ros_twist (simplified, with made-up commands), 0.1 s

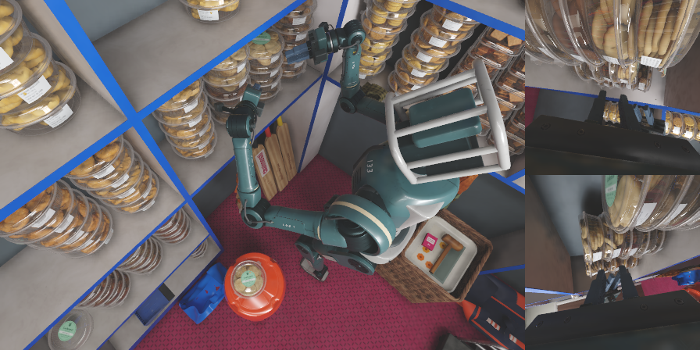R 536 -79 1292, 63 70 -32, -6 -37 -93, 24. L 555 72 1241, 47 -83 -31, -5 -38 92, 24. Camera 119 539 1876, 30 -35 -89, -75 -66 0

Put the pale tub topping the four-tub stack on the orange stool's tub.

right_twist: {linear: {x: 0.074, y: -0.177, z: -0.045}, angular: {x: 0.48, y: -0.19, z: -0.36}}
right_gripper: {position: 0.024}
left_twist: {linear: {x: 0.045, y: -0.122, z: 0.014}, angular: {x: -0.63, y: 0.04, z: 0.18}}
left_gripper: {position: 0.024}
